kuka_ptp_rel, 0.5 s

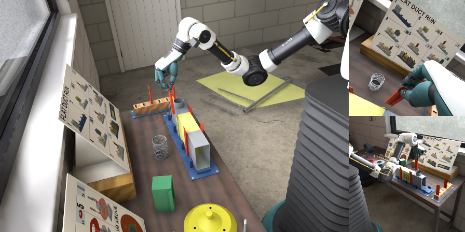R joints 38 28 102 30 -96 14, 567 -357 1037, 6 12 -99, 99 -9 4, 0, tips 15 43 124, 24 52 125, 6 53 124, -10 43 56, -22 42 51. Torso joints 353. Base. Camera 809 524 1521, -23 -80 -56, -94 34 -10

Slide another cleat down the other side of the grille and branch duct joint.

PTP_REL {A1 -3.57, A2 1.03, A3 2.21, A4 0.72, A5 1.75, A6 1.16}
